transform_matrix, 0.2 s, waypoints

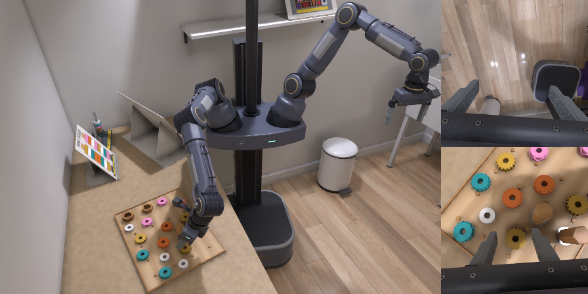R 622 -341 869, -20 -45 -87, -91 41 0, 54. L 388 498 1120, 0 0 -100, 0 -100 0, 110. Base. Camera 1331 -228 1730, -82 4 -57, 8 100 -5
right matrix: -0.353 -0.913 -0.204 0.622 -0.792 0.408 -0.455 -0.341 0.498 0.001 -0.867 0.869; gripper: 0.054
left matrix: 1.000 0.000 -0.002 0.388 0.000 -1.000 -0.002 0.498 -0.002 0.002 -1.000 1.120; gripper: 0.110
base: 0.000 0.000 0.000

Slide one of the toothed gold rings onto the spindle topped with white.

right matrix: -0.352 -0.913 -0.204 0.622 -0.792 0.407 -0.455 -0.340 0.498 0.001 -0.867 0.861
left matrix: 1.000 0.000 -0.001 0.388 0.000 -1.000 -0.001 0.498 -0.001 0.001 -1.000 1.119
